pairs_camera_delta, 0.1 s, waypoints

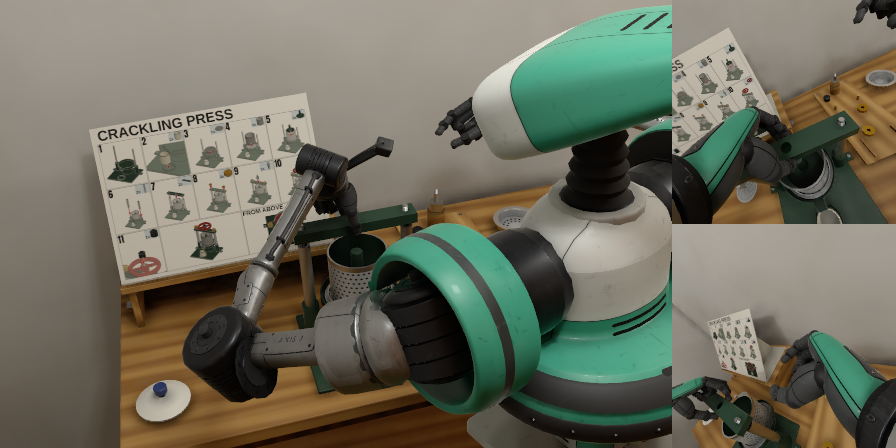R 211 -164 1386, -80 60 -1, -38 -50 78, 24, tips 15 19 124, 15 74 126, 7 43 74, -10 40 66, -21 39 59. L 30 -5 1322, 33 74 59, 24 53 -81, 30, tips 15 -24 124, 23 -68 126, 7 -69 125, -10 -43 56, -22 -42 51. Base. Camera 977, -7 -83 -56

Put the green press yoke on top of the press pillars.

R: position x=+0 y=+0 z=+0 grip=-1 thumb thumb_x=+0 thumb_y=+0 thumb_z=+0 middle middle_x=+0 middle_y=+1 middle_z=+0 ring ring_x=+0 ring_y=+0 ring_z=-1 little little_x=+0 little_y=+1 little_z=-1 | L: position x=+1 y=+7 z=+5 rotation rx=+0.0 ry=+0.0 rz=+0.9 grip=-14 thumb thumb_x=+3 thumb_y=-31 thumb_z=-11 index index_x=-2 index_y=+16 index_z=-5 middle middle_x=+0 middle_y=+15 middle_z=-5 ring ring_x=+0 ring_y=+0 ring_z=+0 little little_x=+1 little_y=+1 little_z=+1
